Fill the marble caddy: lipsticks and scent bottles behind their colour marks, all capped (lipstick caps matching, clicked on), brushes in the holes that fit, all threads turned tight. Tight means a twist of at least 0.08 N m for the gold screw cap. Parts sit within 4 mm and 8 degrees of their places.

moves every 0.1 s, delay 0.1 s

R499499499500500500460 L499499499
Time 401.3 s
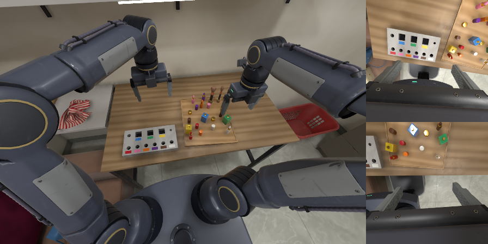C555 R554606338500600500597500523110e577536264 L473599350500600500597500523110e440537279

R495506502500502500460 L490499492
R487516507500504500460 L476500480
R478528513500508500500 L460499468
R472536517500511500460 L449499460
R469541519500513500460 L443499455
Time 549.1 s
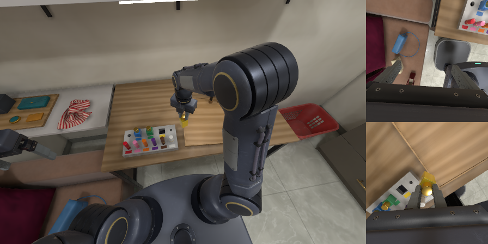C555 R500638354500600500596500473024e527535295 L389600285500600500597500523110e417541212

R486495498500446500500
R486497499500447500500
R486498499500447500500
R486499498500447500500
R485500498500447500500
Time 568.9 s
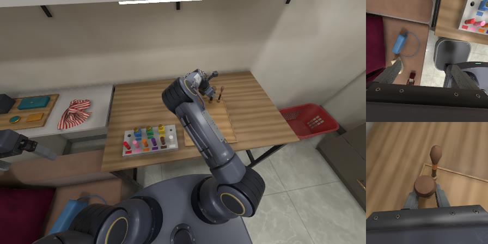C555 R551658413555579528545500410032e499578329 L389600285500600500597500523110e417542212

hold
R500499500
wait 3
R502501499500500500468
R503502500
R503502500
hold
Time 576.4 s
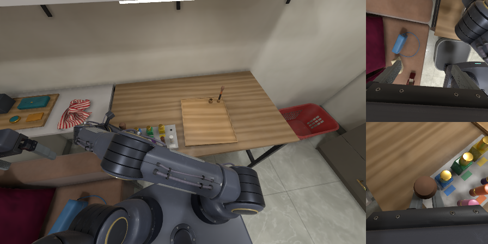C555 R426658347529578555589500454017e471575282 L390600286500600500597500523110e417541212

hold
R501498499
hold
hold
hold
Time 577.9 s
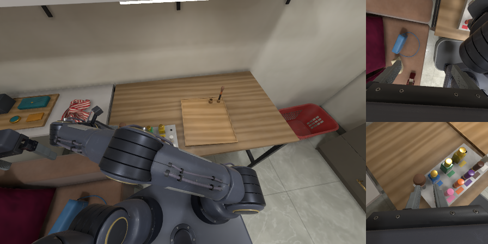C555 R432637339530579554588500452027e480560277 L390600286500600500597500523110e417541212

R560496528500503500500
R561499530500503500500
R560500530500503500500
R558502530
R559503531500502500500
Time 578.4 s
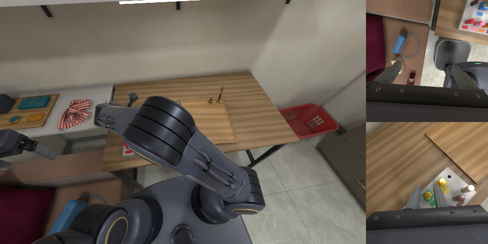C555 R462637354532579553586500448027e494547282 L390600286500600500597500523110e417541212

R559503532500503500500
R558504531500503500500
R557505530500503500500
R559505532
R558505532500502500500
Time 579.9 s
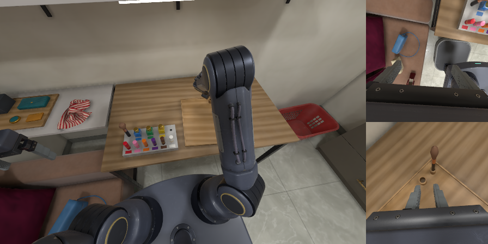C555 R550648404538579548578500437027e527548319 L389600285500600500597500523110e417541212

R535508520
R518504510500501500500
R506501503
hold
hold
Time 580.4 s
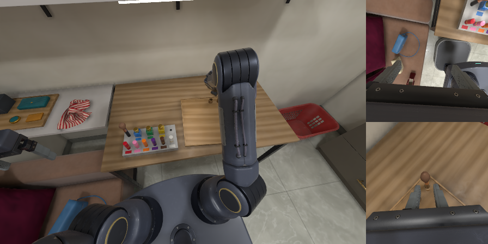C555 R560650410539579547577500436027e532552324 L389600285500600500597500523110e417542212

hold
hold
R500499499
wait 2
R501501500
R505509505
R509517510
R511520511
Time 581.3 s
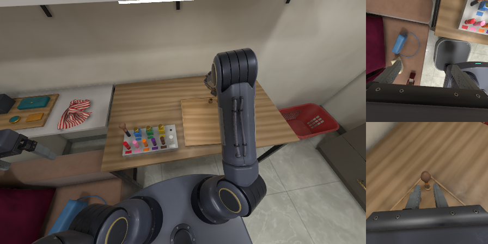C555 R561653412539579547577500436027e532555327 L389600285500600500597500523110e417541212

R508516509
R505508505
hold
hold
hold
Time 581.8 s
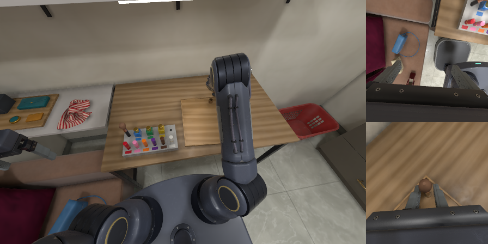C555 R564658415539579547577500436027e532558330 L389599285500600500597500523110e417542212

R501501500500500500473
R501502501
hold
R501500500
hold
hold
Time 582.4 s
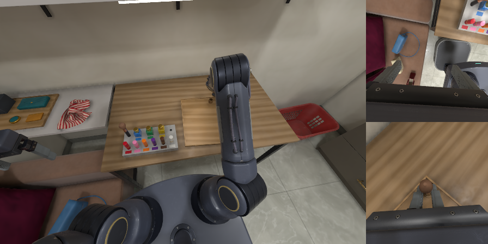C555 R564659415539579547577500436011e532559331 L389600285500600500597500523110e417542212

hold
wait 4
R500497499
R500484499
R498469497
R488460489
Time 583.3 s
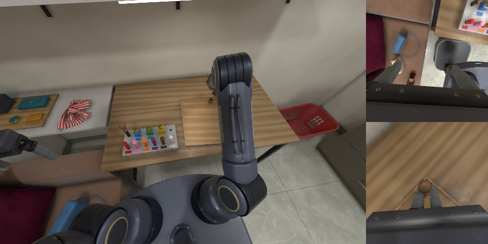C555 R564653415539579547577500436011e534555328 L389600285500600500597500523110e417541212

R476460480e499473471
R464468472e490475468
R456477466e483479468
R452485462e479483469
R453489462e480486470
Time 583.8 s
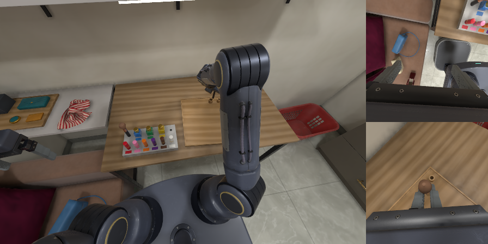C555 R542638399539579547577500436011e529543312 L389600285500600500597500523110e417542212

R453493462e480489472
R452495462e481492473
R452497462e481494475
R452499462e481496476
R453500462e480498478
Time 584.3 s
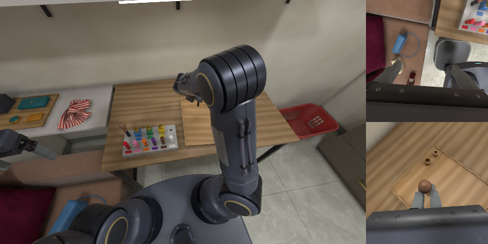C555 R519636382539579547577500436011e518539298 L389600285500600500597500523110e417541212

R453503462e479500479
R452506461e477502480
R454510462e475506482
R454515463e472509484
R457521466e470513487
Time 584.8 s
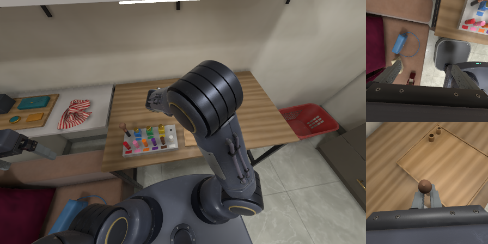C555 R495640363540579547577500436011e506541288 L389600285500600500597500523110e417541212

R468527474
R481529484
R493519493
hold
R501500499
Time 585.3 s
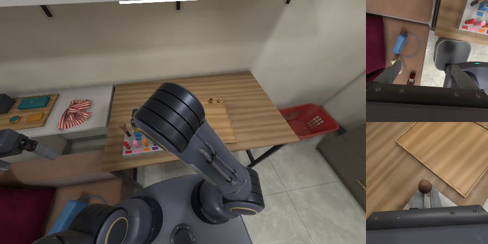C555 R485651355539579547577500436011e496547286 L389600286500600500597500523110e417541212

hold
hold
R501501500
R501504500
R501505500
R501505500
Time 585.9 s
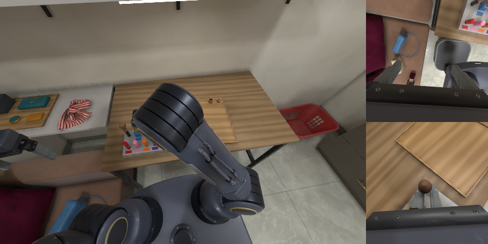C555 R485652355539579547577500436011e495548286 L389600285500600500597500523110e417541212

R501505499
R501506499
R501506499
R501506500
R501505500
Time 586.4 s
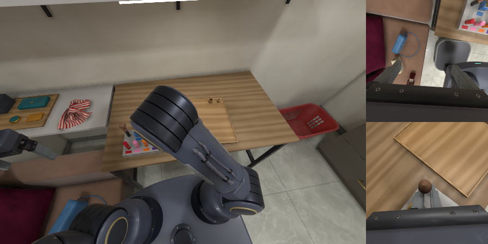C555 R485656355539579547577500436011e493550287 L389600286500600500597500523110e417541212

R501505499
R501505499
R501505499
hold
hold
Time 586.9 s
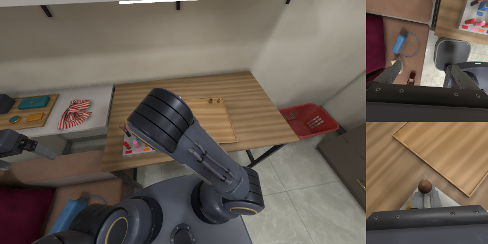C555 R485658355539579547577500436011e491551287 L389600285500600500597500523110e417541212

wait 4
R502500500
hold
hold
R501499499500500500529
R501498499
hold
hold
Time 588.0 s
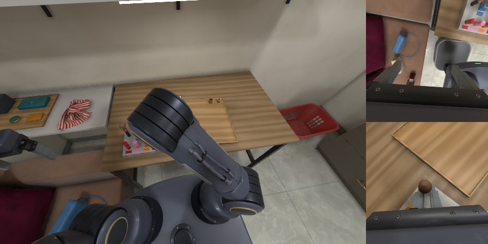C555 R485658355539579547577500436013e491551287 L389600286500600500597500523110e417541212

hold
hold
hold
hold
R501498499
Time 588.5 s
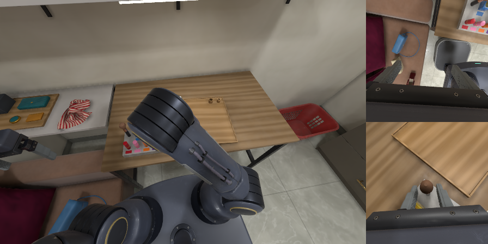C555 R485658355539579547577500436040e491551287 L389600286500600500597500523110e417541212

R499495497
R494485490500499501500
R489474483498496502500
R487462474491487506500
R488455468483477510500
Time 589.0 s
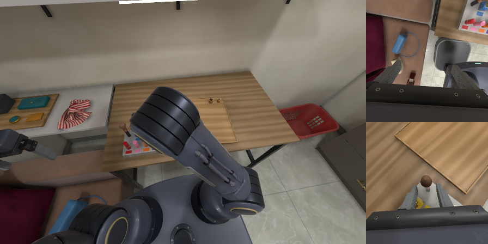C555 R481650350535581547580500440040e501543284 L390600285500600500597500523110e417541212

R491452464478471511500
R492452463477471509500
R493460466480475506500
R494469471483479504500
R497483482489488502500
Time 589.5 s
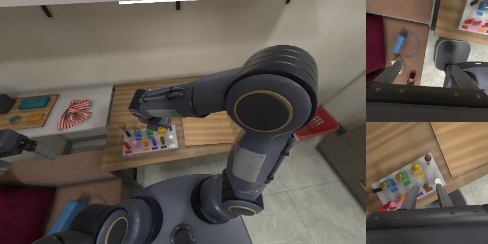C555 R476628333504597523599500483040e535532286 L389600285500600500597500523110e417541212

hold
R501500499
R501500499500500500500
hold
hold
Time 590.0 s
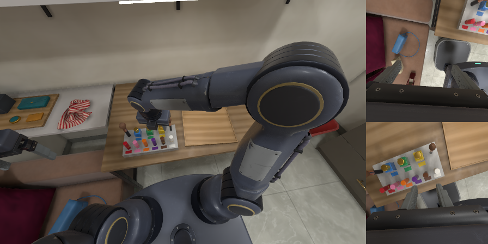C555 R475625330502599517599500490040e536532287 L389600285500600500597500523110e417541212

R501500500
hold
hold
hold
hold
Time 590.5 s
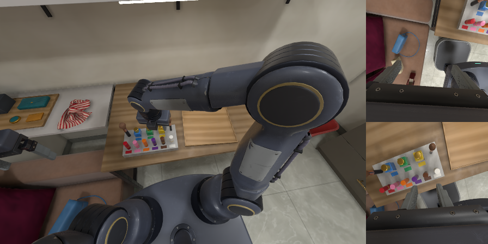C555 R475625330502598517599500490040e536532287 L389600285500600500597500523110e417541212

done
